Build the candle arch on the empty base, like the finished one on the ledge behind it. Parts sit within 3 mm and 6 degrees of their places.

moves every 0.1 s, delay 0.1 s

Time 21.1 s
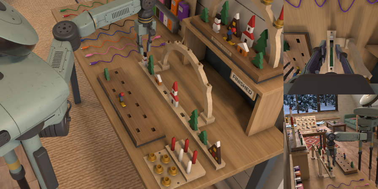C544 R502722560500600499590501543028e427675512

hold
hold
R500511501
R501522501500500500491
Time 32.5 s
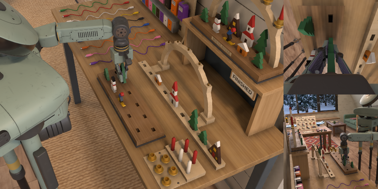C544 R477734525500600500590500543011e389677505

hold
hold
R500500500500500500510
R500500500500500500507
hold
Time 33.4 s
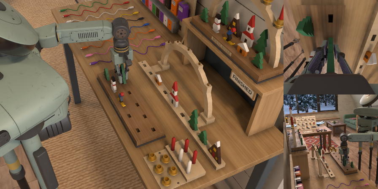C544 R477735525500600500590500543020e389677505

R510481475
R511481473
R516484479
R523488487
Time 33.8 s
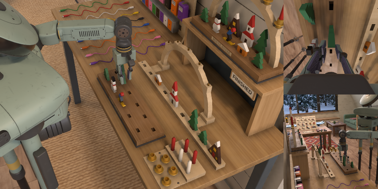C544 R481728516500600500590500543028e391673505

R532494499
R539499509
R543503518
R545505523
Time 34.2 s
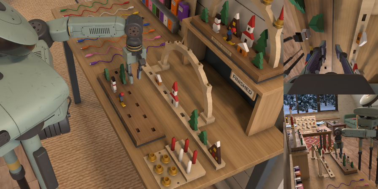C544 R493725515500600500590500543028e403671508

R543507525
R541508526
R533508522
R524506517
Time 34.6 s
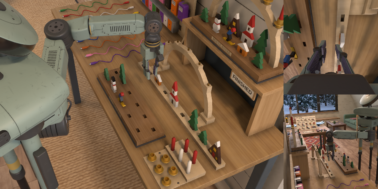C544 R511727524499600499590501543028e422673511

R513503510
hold
R500500501
hold
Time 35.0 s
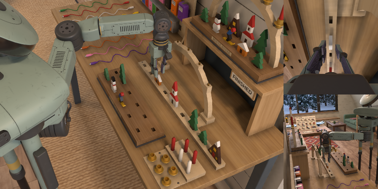C544 R517729529500600499590501543028e429674512

R500502501501500500491
R500512500
R499523500
R499525500
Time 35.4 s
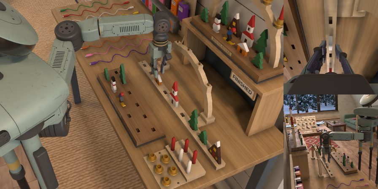C544 R517731529500600501590500543023e429675512

R500520500499500500481
R500510500
R500504500
hold
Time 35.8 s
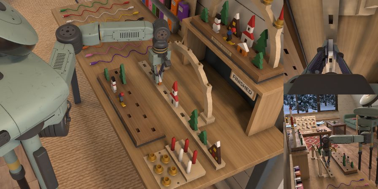C544 R517738529500600500590500543012e428679513

R500502500
hold
R500501500
R500496500
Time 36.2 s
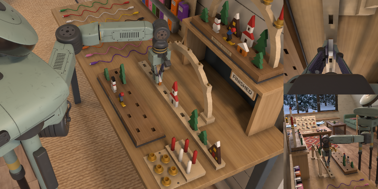C544 R517739529500600500590500543011e428679513

R500489500
R500480500
R499476498
R494477489
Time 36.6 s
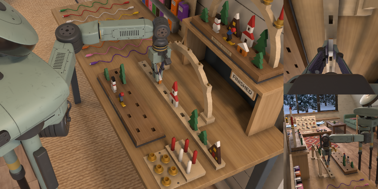C544 R517735529500600500590500543011e428677512

R487482479
R481487468
R477490459500500500500
R474493453
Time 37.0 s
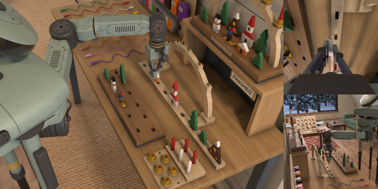C544 R514727523500600500590500543011e423672511

R472496451
R471500449
R471502449
R472504449
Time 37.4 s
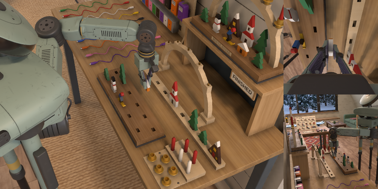C544 R502725502500600501590499543011e411669509

R473506452
R476508456
R479509463
R485508473
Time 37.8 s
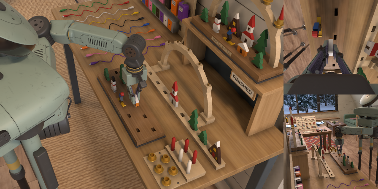C544 R491727482500600501590499543011e404667507

R490508482
R495505491
hold
hold
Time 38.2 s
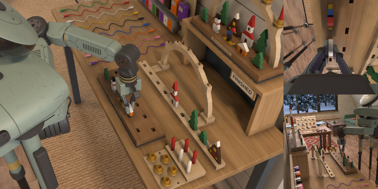C544 R486730474500600501590500543011e402667506

hold
R501501500
R501503500
R501505500
R500506500
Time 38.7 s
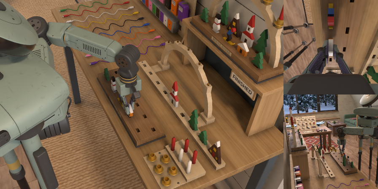C544 R486731474500600500590500543011e402667507

R500506500
R500507500
R500507500
R500506500
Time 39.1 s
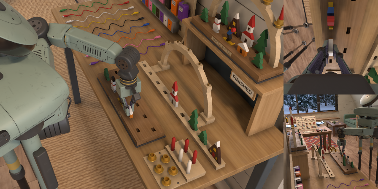C544 R486733474500600500590500543011e402668507

R500504500
hold
hold
hold
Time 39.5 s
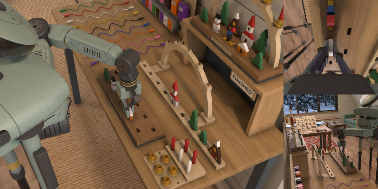C544 R486735474500600500590500543011e402669507

R500500500500500500510
R500500500500500500507
hold
hold
R503499493500500500510
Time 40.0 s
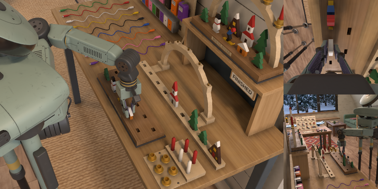C544 R486735474500600500590500543018e402669507

R508497480
R515495468
R523493461
R533492463e558497504
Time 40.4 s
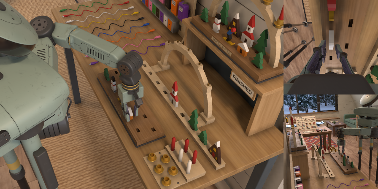C544 R489734467500600500590500543028e409667508

R544491468e566507504
R552492475e567506499
R556492481
R556493486
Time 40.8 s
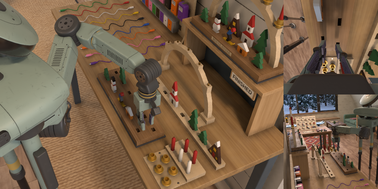C544 R506730453499600500590500543028e435667509

R557493489
R557494492
R558494493
R556495494
